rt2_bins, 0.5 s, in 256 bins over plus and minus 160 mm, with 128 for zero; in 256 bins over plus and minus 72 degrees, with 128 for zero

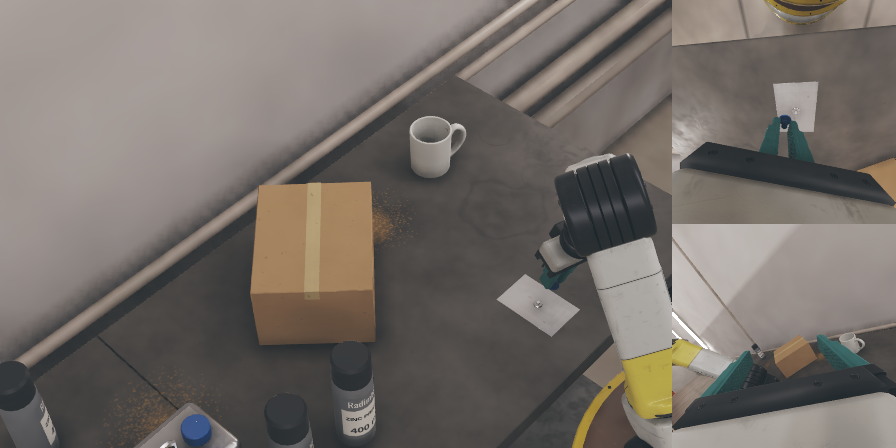R 382 -260 392, 80 60 -7, 55 -77 -32, 110. L 468 -88 67, 32 -10 -94, 29 96 0, 15. Camera -197 986 1522, 51 -46 -73, -71 -71 -5

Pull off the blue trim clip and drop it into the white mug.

0 128 128 128 128 128 128 0 166 116 137 127 125 128 255
